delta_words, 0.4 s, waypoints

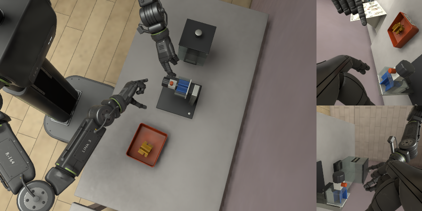R -47 981 300, 77 63 5, 5 -14 99, 60, tips 12 -10 103, 13 89 104, 5 37 62, -9 33 56, -18 33 50. L 55 1004 427, 51 86 -10, 3 9 100, 81, tips 12 11 103, 20 -89 104, 5 -90 106, -8 -33 55, -18 -33 50. Base. Camera 1251, 0 97 25, 100 0 0

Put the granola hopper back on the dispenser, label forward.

R down 1 tipaway 0 close 1t500501500i500499500m500500500r500501499l500500500 L right 20 up 5 away 25 tipnear 1 ccw 8 tipleft 6 close 25t500482501i500517501m500516500r500499499l500500500 B500500500
